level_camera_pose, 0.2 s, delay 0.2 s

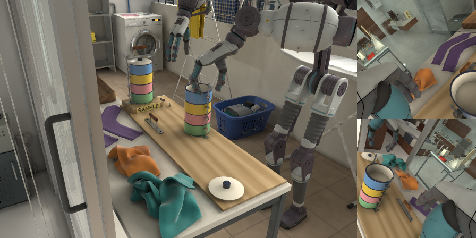R 8 336 1330, 0 100 -1, -49 -1 -87, 119, tips 21 -14 152, 34 130 153, 9 130 154. L 112 360 966, 0 100 0, 97 0 25, 50, tips 22 -24 153, 34 -93 155, 9 -95 154. Base. Camera 621, 0 45 89, 100 -1 0
R502584583500600499451499413119t500500500i500500500m500500500 L528590491500600500597500525050t500500500i500500500m500500500 B500500500

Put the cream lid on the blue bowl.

L532601468500600500600500497037t500492499i499507499m500507499
